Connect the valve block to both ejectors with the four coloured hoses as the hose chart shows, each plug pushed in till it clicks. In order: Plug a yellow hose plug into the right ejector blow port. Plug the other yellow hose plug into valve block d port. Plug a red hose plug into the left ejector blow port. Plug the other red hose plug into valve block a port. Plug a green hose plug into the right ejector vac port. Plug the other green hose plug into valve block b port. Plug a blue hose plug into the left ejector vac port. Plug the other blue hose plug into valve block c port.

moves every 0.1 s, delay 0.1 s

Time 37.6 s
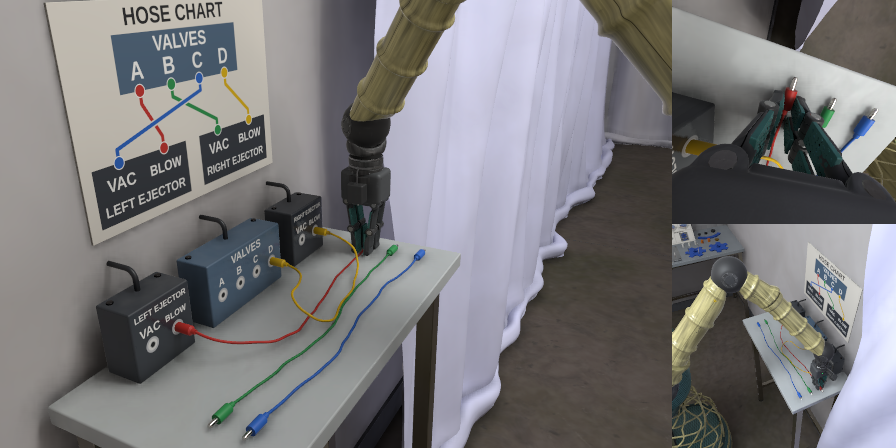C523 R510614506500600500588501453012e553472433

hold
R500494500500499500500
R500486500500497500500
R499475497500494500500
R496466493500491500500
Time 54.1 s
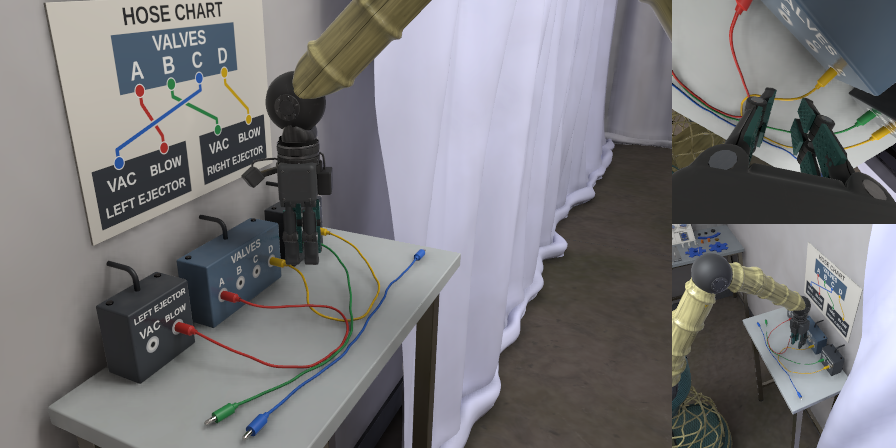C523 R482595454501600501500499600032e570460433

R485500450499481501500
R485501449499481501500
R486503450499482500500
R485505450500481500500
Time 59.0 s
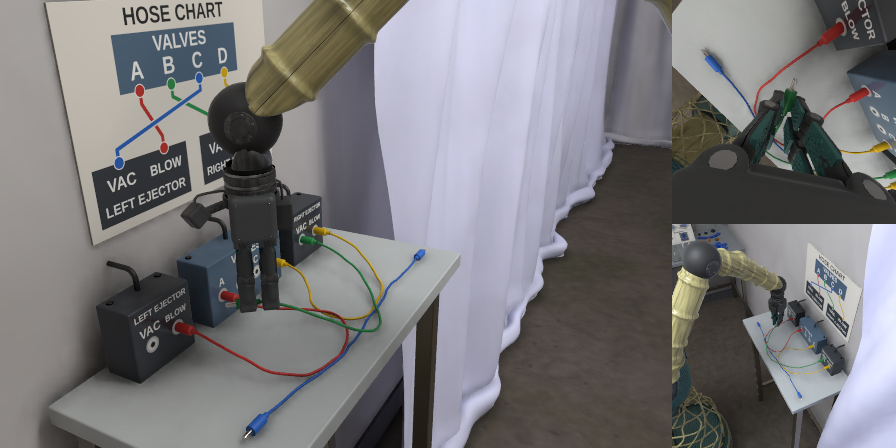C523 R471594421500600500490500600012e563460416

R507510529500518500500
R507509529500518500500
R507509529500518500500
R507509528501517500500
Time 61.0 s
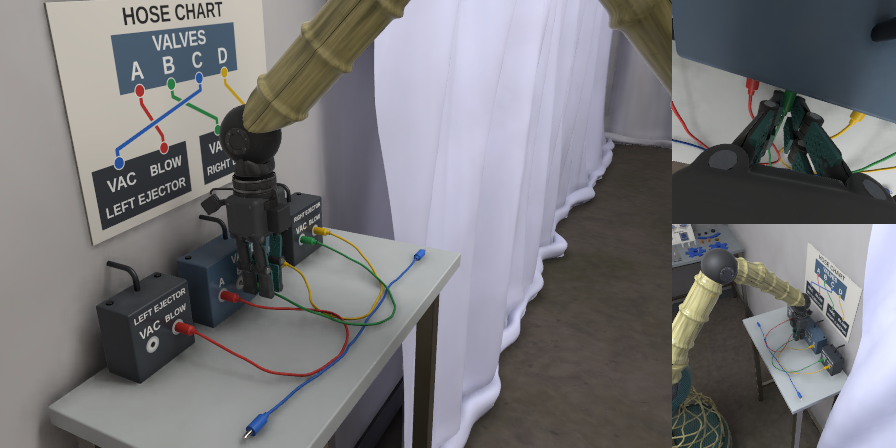C523 R467605450501600499547500588012e552469422

R496499502500500500500
R496497501
R495497502
R492498503
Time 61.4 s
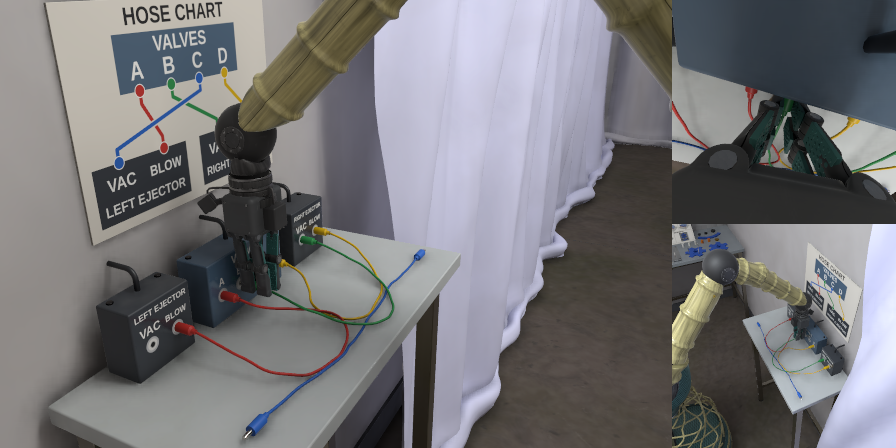C523 R466604450503600498547500588012e552470422

R491499504
R490499505
hold
hold
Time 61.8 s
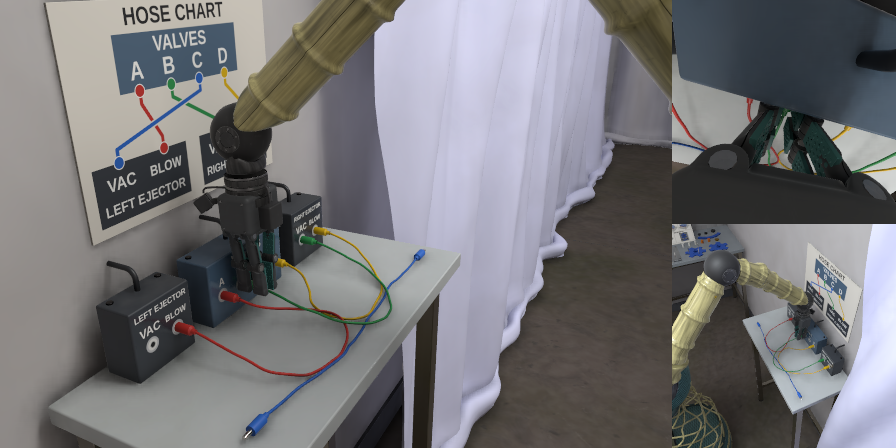C523 R464604451503600498547500588012e550471423

hold
R498499501
R500499499
R501499499
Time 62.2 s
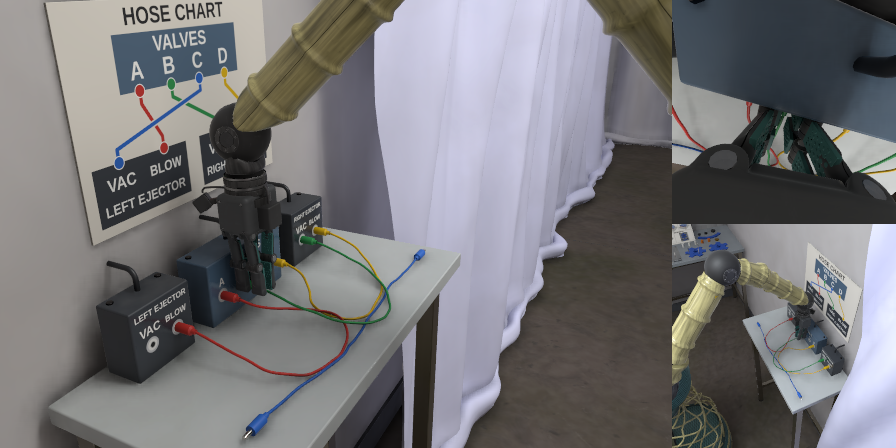C523 R464605451502600499547500588012e550470423

hold
hold
R500499499500500500514
hold
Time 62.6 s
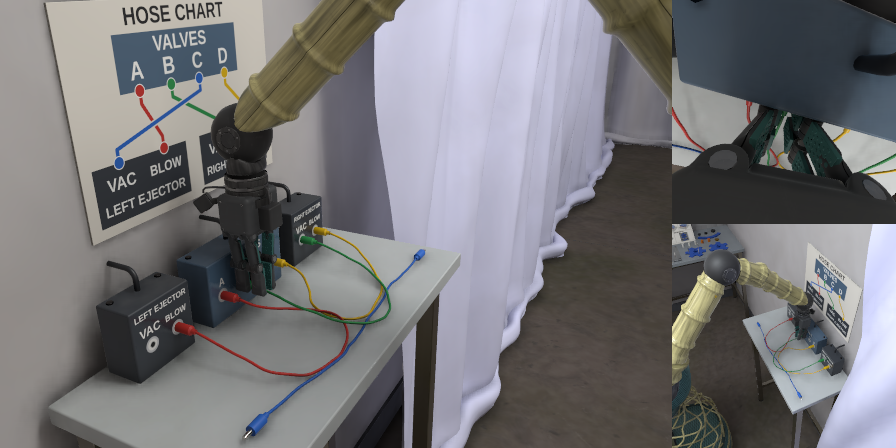C523 R464605451501600499547500588016e551470423

hold
hold
R502497499
R506492497500499500500
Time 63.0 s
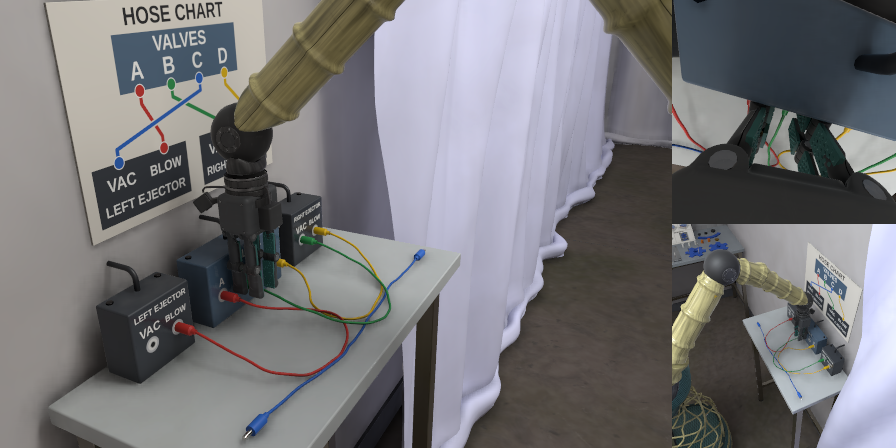C523 R465604451501600499547500588026e551470423

R510487491500496500500
R512483484500491500500
R510484478500487500506
R506489475500484500500
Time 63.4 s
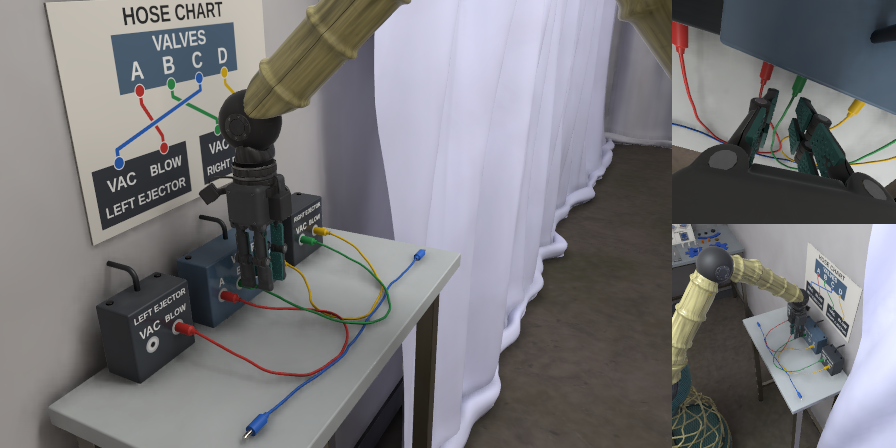C523 R469598444501600499536500593026e558464420

R503494474500482500500
R501496474500481500500
R501496474500481500500
R502496474500482500500
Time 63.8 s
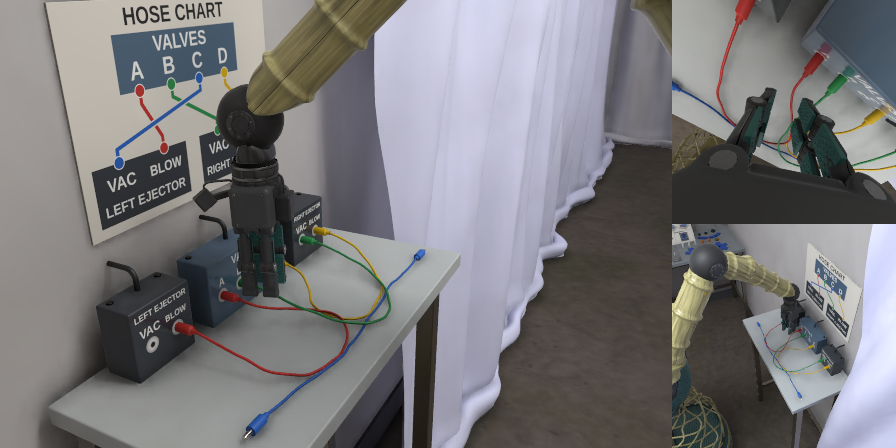C523 R470596434501600500511500599032e560462419

R502497474499482500500
R502498475499482500500
R502500475500481501500
R502500473500481501500
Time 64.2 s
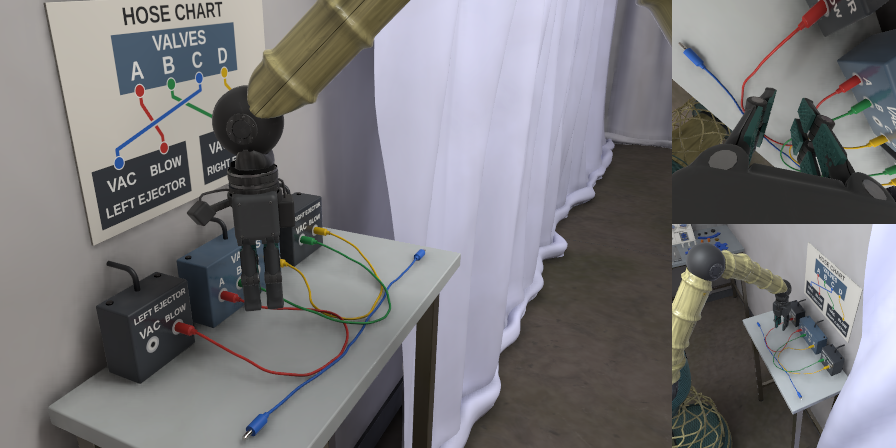C523 R471595422501600500480500598032e563461419

R502501473500482500500
R502502475499482500500
R502504475499481500500
R502505476500482500500
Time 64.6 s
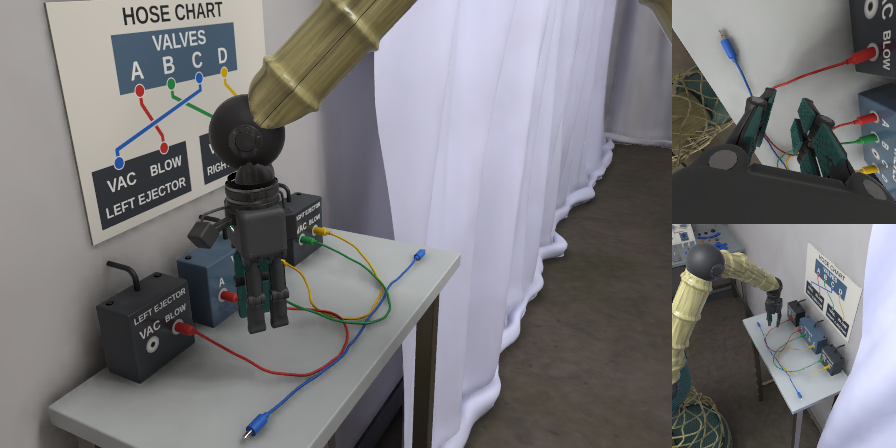C523 R472596412501600500456500590032e563461420

R501506475500482500500
R501507474499481500500
R502507475499481500500
R502507476499482501500
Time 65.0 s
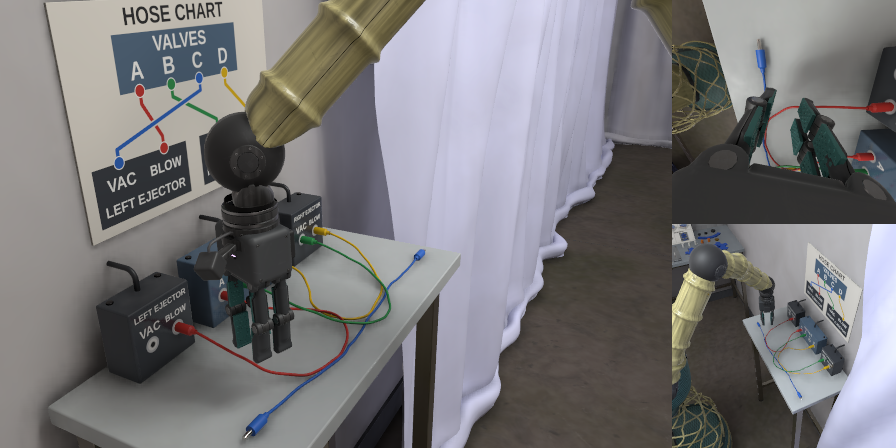C523 R473599401501600500432501573032e561462420

R502507476500483501500
R502506478500484500500
R501505482499487500500
R501504488499491500500
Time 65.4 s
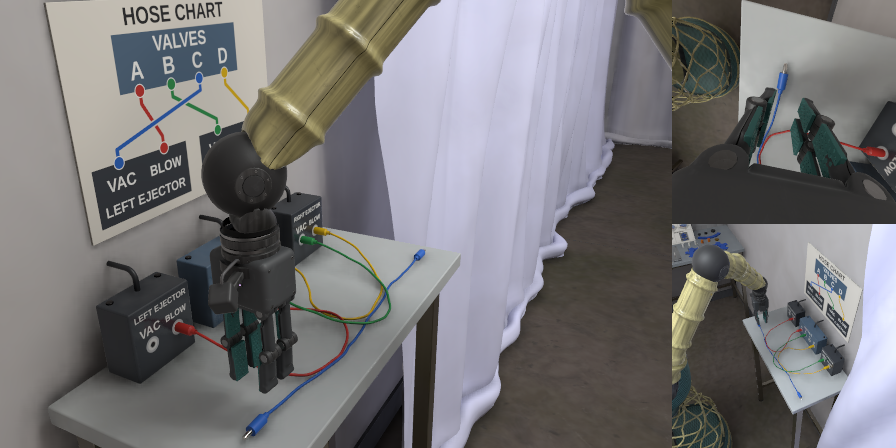C523 R474602390501600500414500552032e558464420

R500501494500496500500
R500500498500499500500
hold
hold
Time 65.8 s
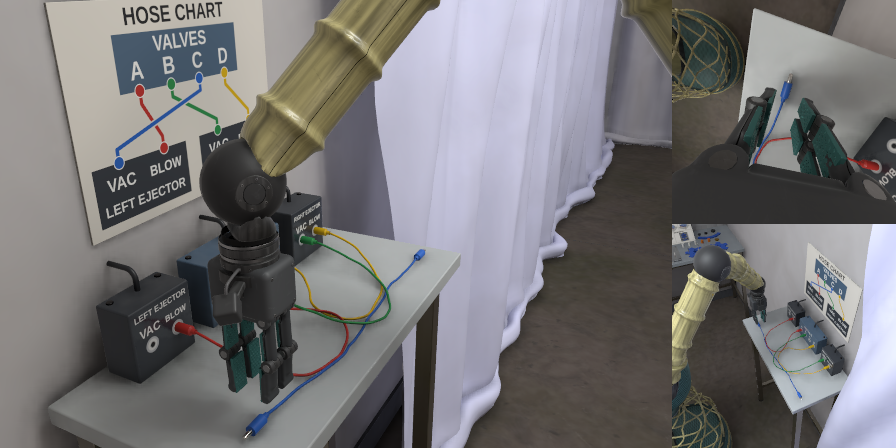C523 R474602388501600500412501548032e557465420

hold
hold
R501506499
R501514500500499501500
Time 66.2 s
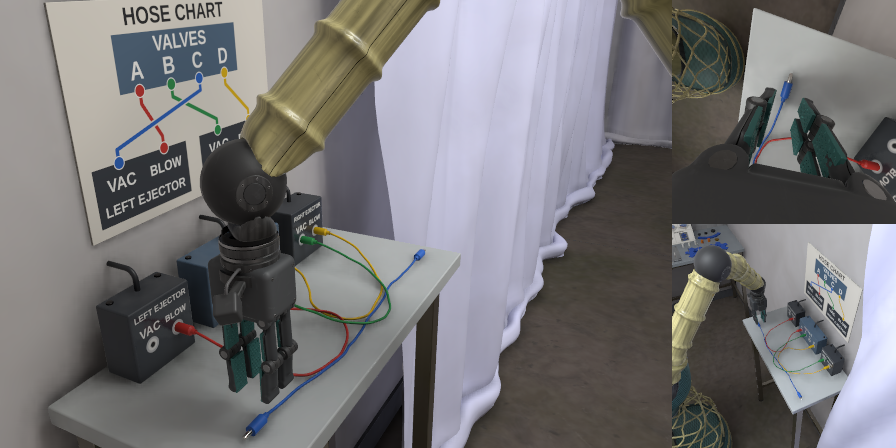C523 R474603388501600500412501548032e557465420

R501521500
R502523500
R501520500
R501514500
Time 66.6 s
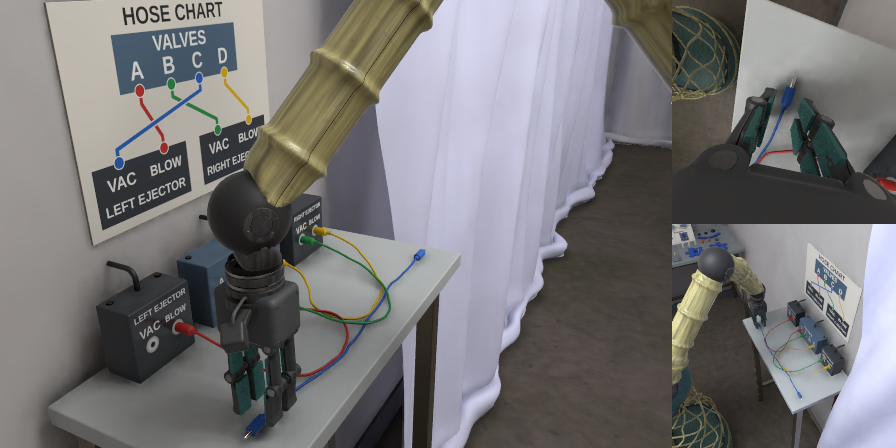C523 R475612389500600500412500547032e553468419

R501508500
hold
hold
R500499500501500500468
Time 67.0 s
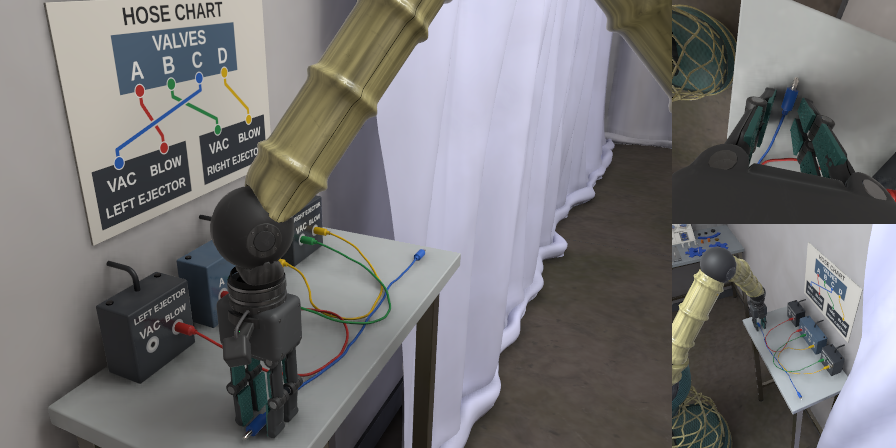C523 R475615389500600500412500547032e551469419

hold
hold
hold
hold
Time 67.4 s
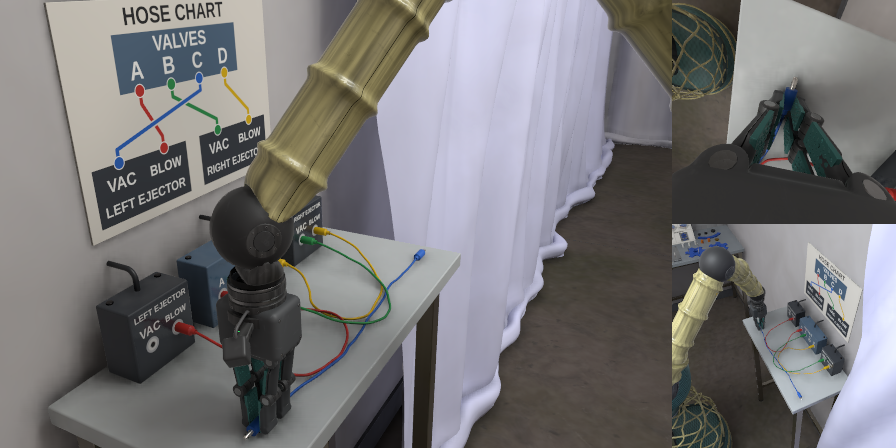C523 R475615389500600501412500547012e551469418

hold
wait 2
R500494499500502500500
R500486499500503500500
R499476500500506500500
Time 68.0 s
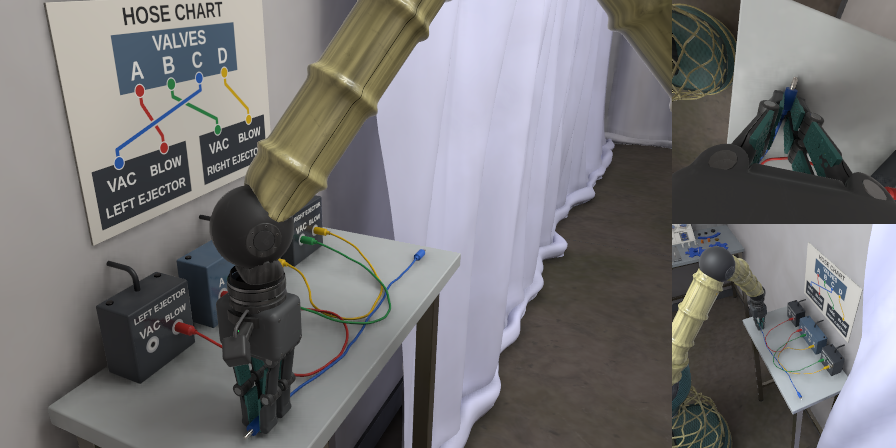C523 R475613389500600501413500549012e552468418

R498470502500510500500
R495475503499514500500
R492485505499516500500
R491491506500517499500
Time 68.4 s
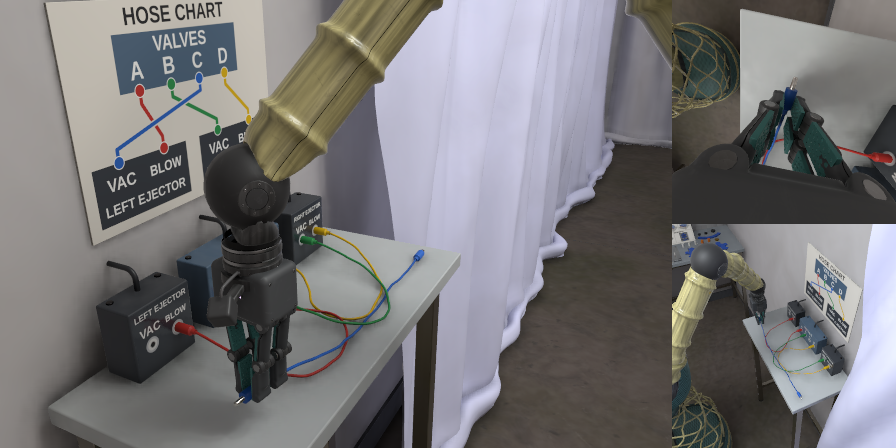C523 R474603389499600500421499561012e557464416

R491493506500518499500
R491494505500518500500
R491495506501518500500
R491497506501518500500
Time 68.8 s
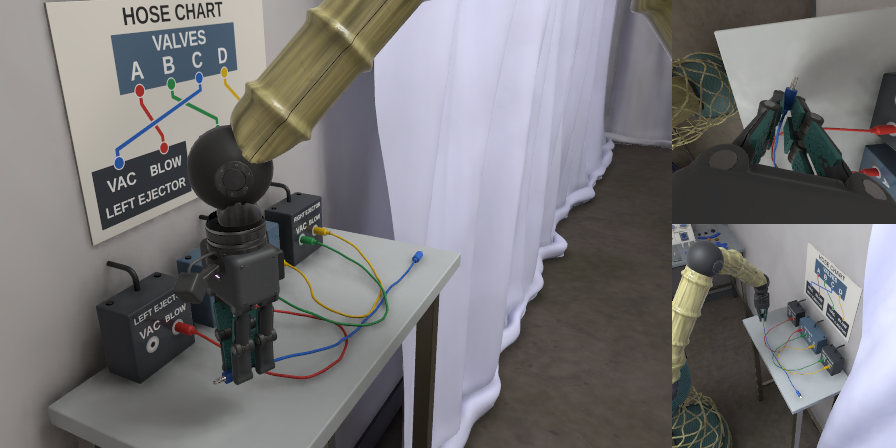C523 R469599392500600500440500580012e557463412

R490499506500518500500
R490500507500518500500
R491502507500517500500
R491502506500517500500
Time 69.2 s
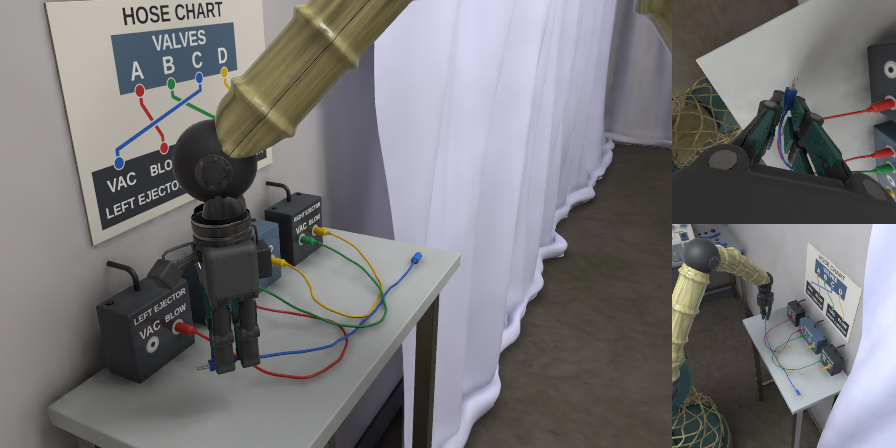C523 R465599395500600500468500595012e555464405

R491502506500518500500
R490502506500518500500
R490502506500518500500
R491502507501518500500
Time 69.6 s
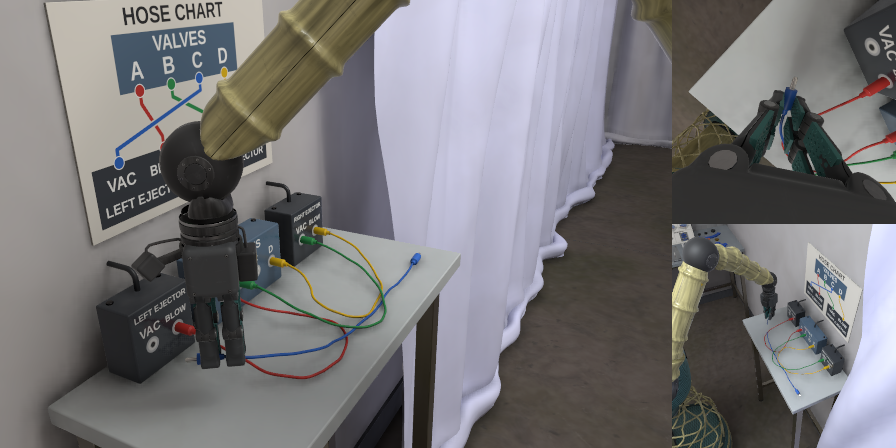C523 R460600398500600500495500600012e552466400

R491502506501518500500e494505493
R490502506500517500500e493506502
R490503507500517500500e493506506
R489504507500516501500
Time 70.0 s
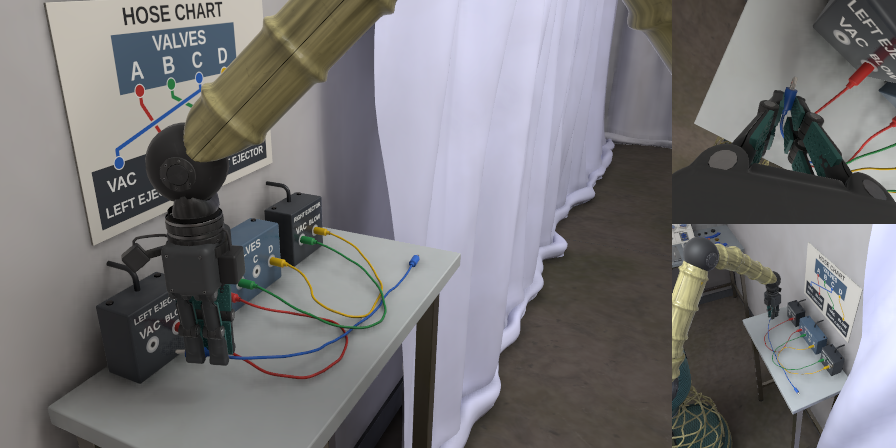C523 R456601401501600500522500598012e549468400

R488504507500514501500
R488506507500511500500e490509505
R487507508500509500500e489510514
R488506508500507500500e490509511
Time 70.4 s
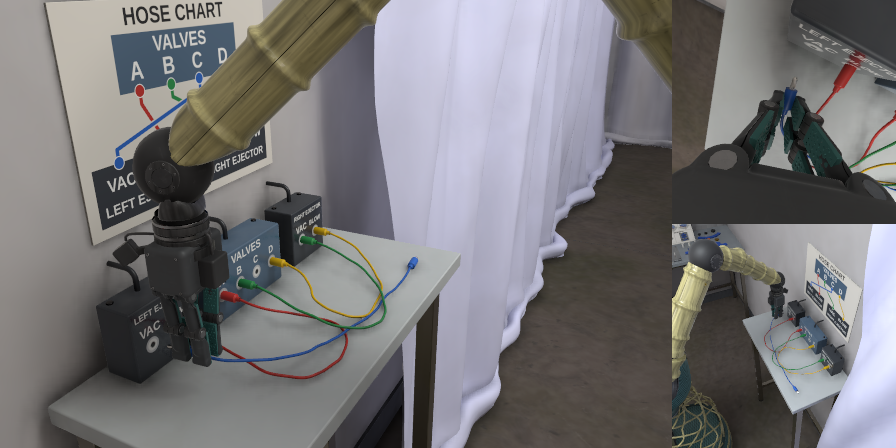C523 R451603404500600500541500591012e544472402

R490505505500505500500e492508504
R495502501e496504500
R499500500500501501500e499501499
Re500500499
